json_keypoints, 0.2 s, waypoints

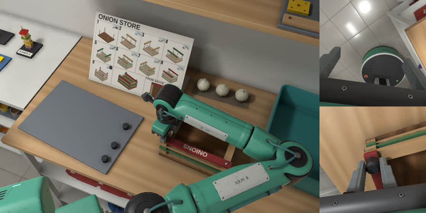R 362 -436 132, 0 0 -100, 56 -83 0, 25. L 646 251 211, 0 0 -100, 0 -100 0, 110. Base. Camera -114 -180 1060, 52 -25 -81, -40 -91 2
{"right": {"points": [362.5, -436.0, 252.3, 349.4, -417.2, 132.3, 374.6, -454.3, 132.2]}, "left": {"points": [646.5, 251.0, 330.9, 646.2, 186.1, 210.9, 646.2, 316.1, 211.0]}, "base": [0.0, 0.0, 0.000]}

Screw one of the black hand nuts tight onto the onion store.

{"right": {"points": [361.5, -436.1, 252.4, 360.0, -426.2, 132.4, 362.1, -446.1, 132.4]}, "left": {"points": [645.9, 250.9, 331.2, 645.8, 186.0, 211.2, 645.8, 316.0, 211.3]}}
